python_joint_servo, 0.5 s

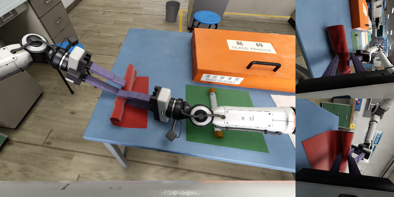R joints 57 41 -96 113 -71 -11 -143, 424 86 68, 35 93 -14, 2 14 99, 24. L joints 66 53 -75 90 -47 65 10, 459 104 79, -12 -84 -53, -8 -52 85, 50. Torso joints 300. Base. Head 0 55. Camera 142 0 458, 57 0 -82, 0 -100 0
right.servo_j([0.998, 0.719, -1.675, 1.975, -1.240, -0.184, -2.502])
right.gripper.move(0.024)
left.servo_j([1.153, 0.926, -1.317, 1.563, -0.827, 1.129, 0.180])
left.gripper.move(0.050)
torso.move(0.300)
base.move(0.000, 0.000, 0.000)
head.move(-0.001, 0.959)

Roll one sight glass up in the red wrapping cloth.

right.servo_j([0.997, 0.719, -1.674, 1.975, -1.242, -0.184, -2.502])
right.gripper.move(0.017)
left.servo_j([1.138, 0.898, -1.329, 1.575, -0.849, 1.086, 0.194])
